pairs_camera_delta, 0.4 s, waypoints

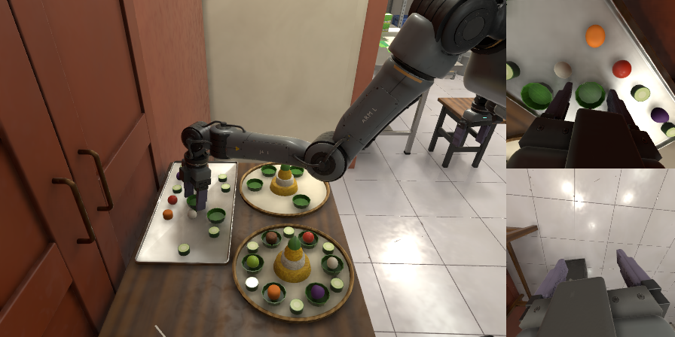R 817 -105 1264, 0 83 55, 97 -13 20, 94. L -176 93 1005, -12 87 48, -58 -45 68, 67. Base. Camera 1462, 0 -83 -55

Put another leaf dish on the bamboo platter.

L: position x=+0 y=-1 z=-1 grip=-16 | base forward=+0 left=+0 turn_left=+0.0
